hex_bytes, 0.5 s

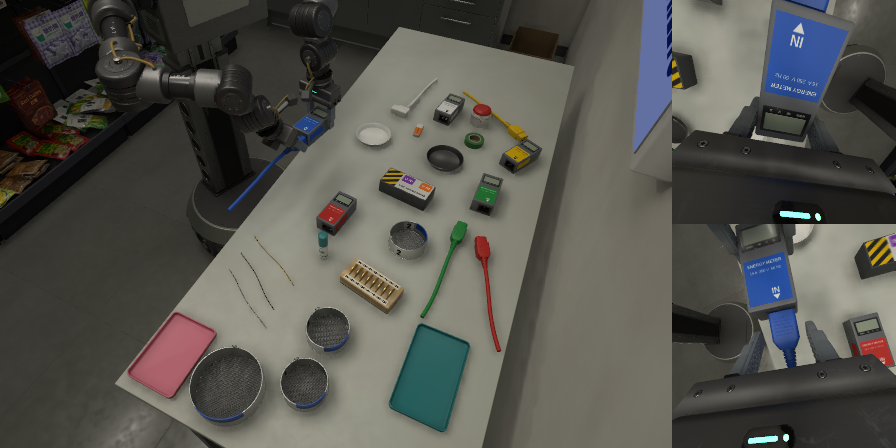R -116 776 914, 34 81 48, 81 0 -58, 58. L -44 782 1023, 0 100 0, -81 0 59, 60. Base. Camera 944, 0 78 63, 100 0 0

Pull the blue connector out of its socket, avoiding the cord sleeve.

80580180B7FC7F67FBD638008008008008008008BF800800800
